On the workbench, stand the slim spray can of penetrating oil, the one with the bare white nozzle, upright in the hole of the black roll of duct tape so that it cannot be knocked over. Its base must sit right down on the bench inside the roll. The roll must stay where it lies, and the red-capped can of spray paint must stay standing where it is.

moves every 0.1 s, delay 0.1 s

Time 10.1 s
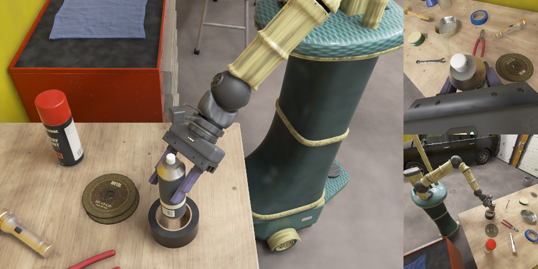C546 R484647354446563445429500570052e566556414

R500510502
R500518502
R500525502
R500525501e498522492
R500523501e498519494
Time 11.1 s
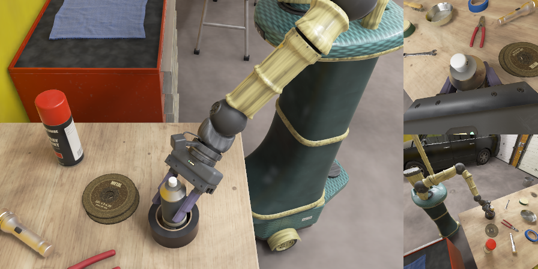C546 R484665354446563444428500570052e566572408

R499501501
R499501501
hold
R500501501500500500522
hold
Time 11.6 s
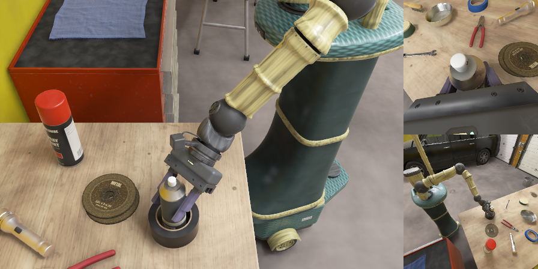C546 R483665355446563445429501570067e566572408

hold
hold
R502499500500499501536
R505495503
R509489509
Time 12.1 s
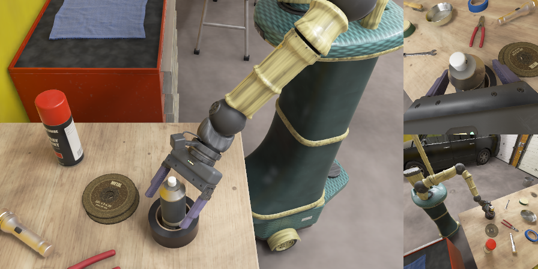C546 R484665355446563444428500569110e567571408

R515477516
R521468522
R523463523
R519465519
R512475512
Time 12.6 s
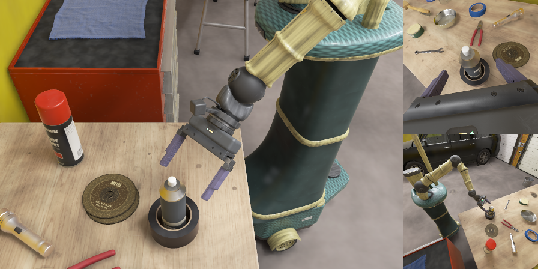C546 R494648366446563444428500570110e577554415

R507485507
R504493503
hold
hold
hold
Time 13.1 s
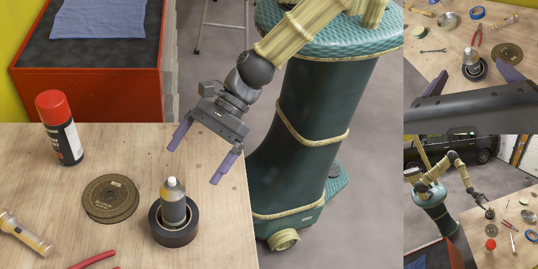C546 R496644368446563444428500569110e579550417

hold
R500499501
hold
hold
hold
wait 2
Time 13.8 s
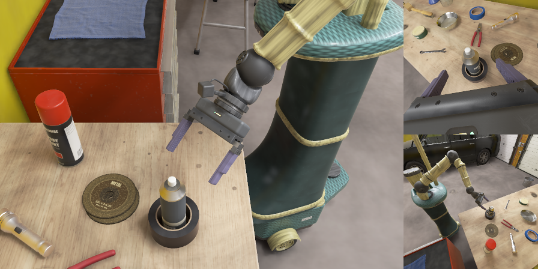C546 R496644368446563444428500570110e579550417

hold
hold
hold
hold
R499500501
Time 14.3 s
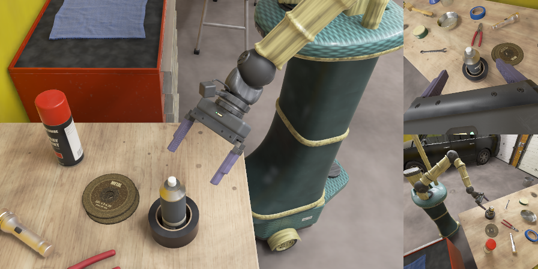C546 R497644368446563444428500569110e579550417

hold
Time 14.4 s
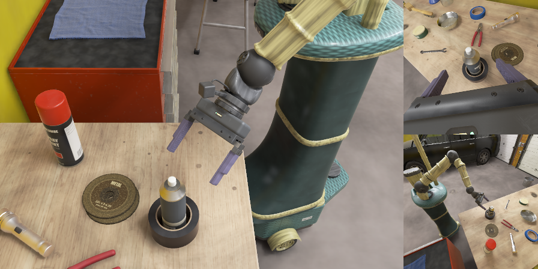C546 R497644368446563444428500569110e579550417

R499500501
hold
hold
hold
R502499499
hold
hold
hold
R500500501
hold
hold
R500500499
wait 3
R500500500
done
